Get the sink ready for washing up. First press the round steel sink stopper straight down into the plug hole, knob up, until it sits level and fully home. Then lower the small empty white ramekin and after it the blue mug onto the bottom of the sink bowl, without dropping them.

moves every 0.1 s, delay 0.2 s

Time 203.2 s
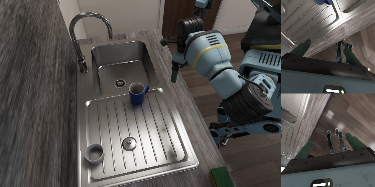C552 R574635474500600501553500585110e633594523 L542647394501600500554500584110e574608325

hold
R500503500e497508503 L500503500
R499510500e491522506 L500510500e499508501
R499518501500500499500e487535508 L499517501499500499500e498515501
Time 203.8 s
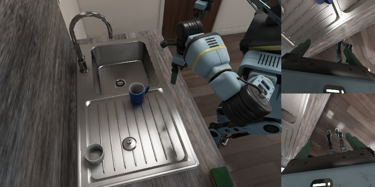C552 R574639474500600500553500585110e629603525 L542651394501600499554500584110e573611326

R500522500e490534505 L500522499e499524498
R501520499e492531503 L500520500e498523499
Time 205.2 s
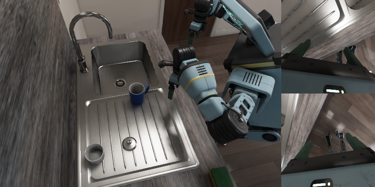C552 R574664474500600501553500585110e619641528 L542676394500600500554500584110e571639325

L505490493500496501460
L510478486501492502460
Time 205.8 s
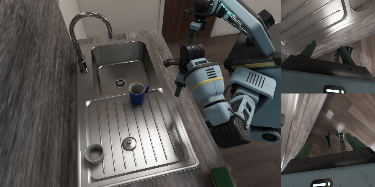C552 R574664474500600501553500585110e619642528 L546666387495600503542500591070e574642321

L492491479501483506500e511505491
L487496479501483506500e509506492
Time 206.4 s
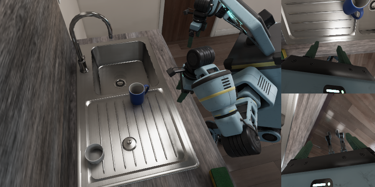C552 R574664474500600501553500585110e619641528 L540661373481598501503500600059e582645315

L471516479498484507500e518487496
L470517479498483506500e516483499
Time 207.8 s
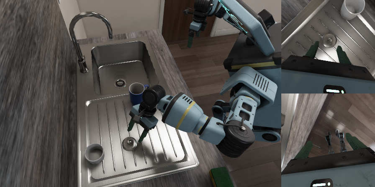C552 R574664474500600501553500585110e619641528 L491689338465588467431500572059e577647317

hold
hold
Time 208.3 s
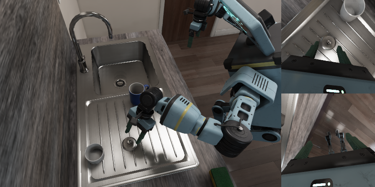C552 R574664474500600501553500585110e619641528 L490689338465588467431500572059e576647318

L497506498500505500491
L494511496500509500500
L493514496500510500500
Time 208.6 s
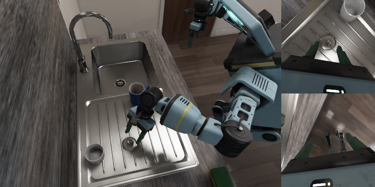C552 R574664474500600501553500585110e619641528 L490690338464588468433500574051e577648317

L493514496500509500500
L494513496500506500500
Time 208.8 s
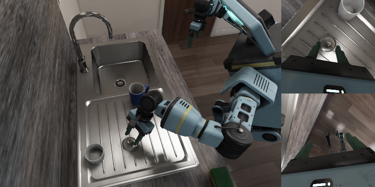C552 R574664474500600501553500585110e619641528 L488693337462588471439500579050e577649316

L495512496
L497507498
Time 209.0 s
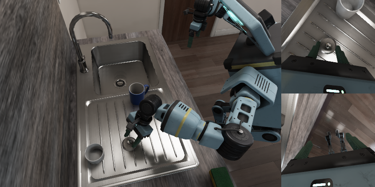C552 R574664474500600501553500585110e619641528 L487696336460588473443500582050e578650316

hold
L500500500
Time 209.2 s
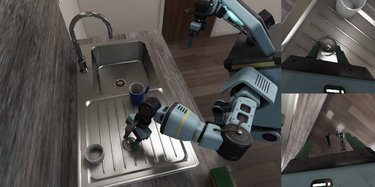C552 R574664474500600501553500585110e619641528 L486698335460588473443500582050e578650316

hold
hold
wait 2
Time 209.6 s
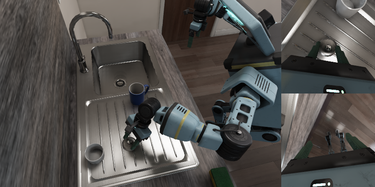C552 R574664474500600501553500585110e619641528 L486698335460588473443500582050e577651316

L500500500500500500460
L500500500500500500460
L500500500500500500460
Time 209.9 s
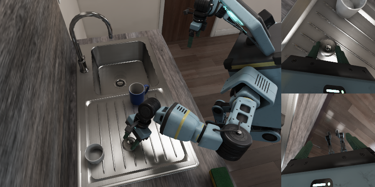C552 R574664474500600501553500585110e619641528 L486698335460588473443500582043e577651316

L500500500500500500471
hold
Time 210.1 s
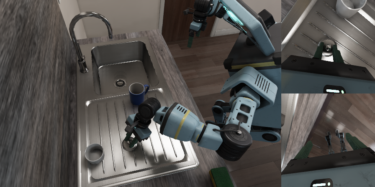C552 R574664474500600501553500585110e619641528 L486698335460588473443500582020e577651316

hold
L499495501500502500500
L499486504499504500500e500501500
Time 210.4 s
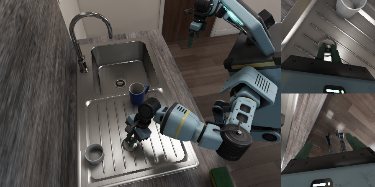C552 R574664474500600501553500585110e619641528 L486698335460588473443500582019e577651316

L499481508499507501500e501501499
L498483512499513502500
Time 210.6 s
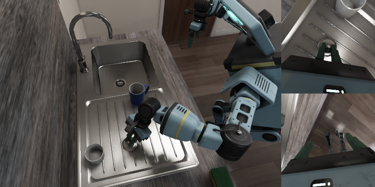C552 R574664474500600501553500585110e619641528 L486698335460588473444500583019e577651316

L497487514499516503500
L497489514499517503500
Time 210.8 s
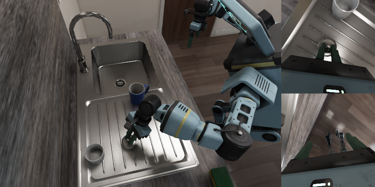C552 R574664474500600501553500585110e619641528 L486692338457587476451500587019e578650316

L497489513499518503500
L497490513499518503500
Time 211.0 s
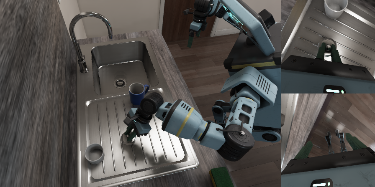C552 R574664474500600501553500585110e619641528 L485690341452586481462500593019e579649315

L497490513499517503500
L497490513500517503500
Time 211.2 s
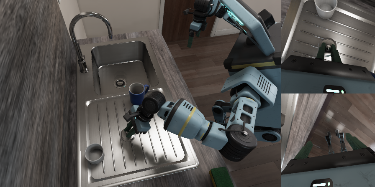C552 R574664474500600501553500585110e619641528 L484688343449585486472500596019e580649315

L498490513500517503500
L498489514500517504500
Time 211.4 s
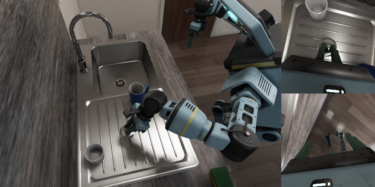C552 R574664474500600501553500585110e619641528 L484686346446583492485500599019e581649314

L498488515500516503500
L498490513500513502500
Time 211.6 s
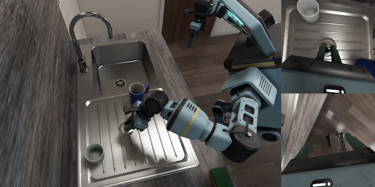C552 R574664474500600501553500585110e619641528 L483683350443582501502500600019e583649313

L499493509500508502500
hold
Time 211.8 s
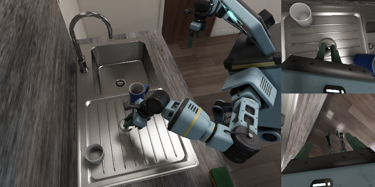C552 R574664474500600501553500585110e619641528 L483681353441581508514500599019e582650313

L500499501501501500500
hold
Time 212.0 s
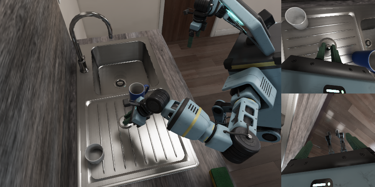C552 R574664474500600501553500585110e619641528 L483679355441580511518500598019e582650313

hold
hold
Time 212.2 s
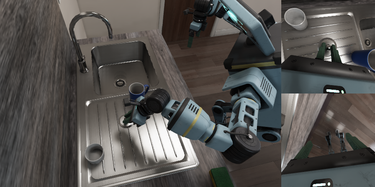C552 R574664474500600501553500585110e619641528 L483679355441580511519500598019e582650313

L500501500
L500502499e498504500
L499502498e498508499
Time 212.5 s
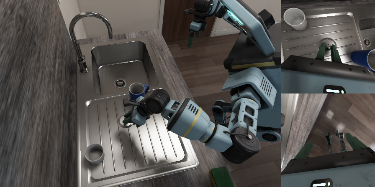C552 R574664474500600501553500585110e619641528 L482679355441580512519499598019e582651313

L498503498500499500500e498509499
L498504498e498509499
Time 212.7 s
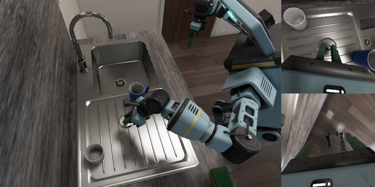C552 R574664474500600501553500585110e619641528 L482680355441580512519499598019e582651313

L498505499e497511499
L497505500500500501500e497512499
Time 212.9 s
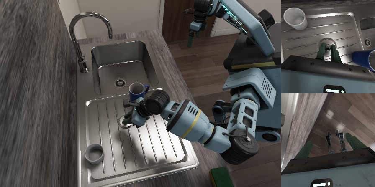C552 R574664474500600501553500585110e619642528 L482680354441580512518499598019e581653313

L496506502e496513500
L496506504499501501500e492515502
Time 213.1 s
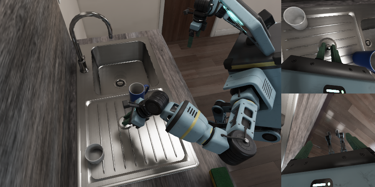C552 R574664474500600501553500585110e619641528 L482681354441580511518499598019e581655313

L496505506e491515503
L495503508500502501500e490513504
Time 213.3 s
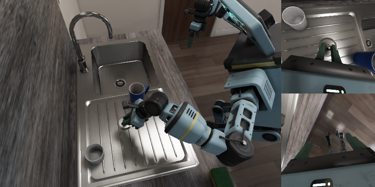C552 R574664474500600501553500585110e619641528 L481683354440579511518500598019e579660313

L494503511e491513504
L493501514500503500500e488511507
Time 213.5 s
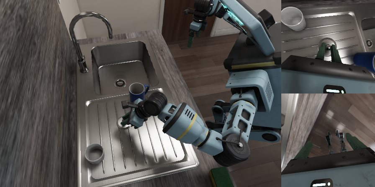C552 R574664474500600501553500585110e619642528 L480684356440579512519500598019e577663314

L493500516500504500500e487509508
L493497518501504501500e487508509
